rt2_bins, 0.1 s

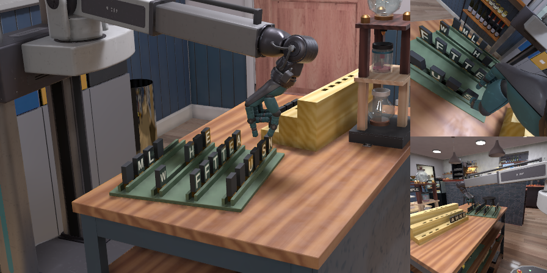R 733 -212 98, 11 -8 -99, -99 -7 -10, 9, tips 15 28 122, 15 68 123, 6 36 87, -9 32 78, -18 33 70. Camera 1322 -1744 664, -42 85 -33, 90 42 -5

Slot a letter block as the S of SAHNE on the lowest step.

0 128 128 122 128 128 128 245 128 130 127 129 126 127 128 128 128 128 128 128 128 128 128
